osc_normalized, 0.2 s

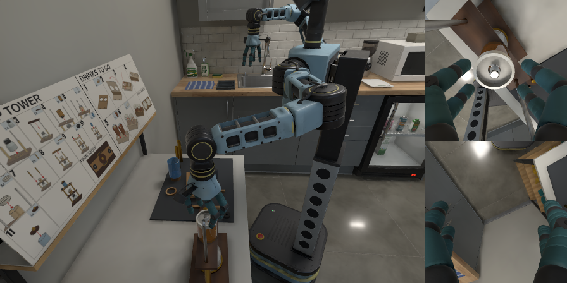R 378 -160 478, 0 0 -100, 0 100 0, 112, tips 19 -66 131, 19 66 131, -19 66 131, -19 -66 131. L 122 682 244, 0 0 -100, 99 -14 0, 59, tips 19 38 131, 19 -38 131, -19 -37 131, -19 37 131. Base. Camera -142 1022 719, 49 -71 -50, -84 -55 -3

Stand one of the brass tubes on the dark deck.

[-0.003, -0.003, 0.001, 0.000, 0.000, 0.000, -1.00, 0.000, 0.000, 0.000, 0.000, 0.000, 0.000, 0.000, 0.000, 0.000, 0.000, 0.000, 0.000, 0.208, -0.043, 0.141, 0.001, -0.001, 0.022, -0.07, 0.000, 0.000, 0.000, 0.000, 0.000, 0.000, 0.000, 0.000, 0.000, 0.000, 0.000, 0.000, 0.000, 0.000, 0.000]
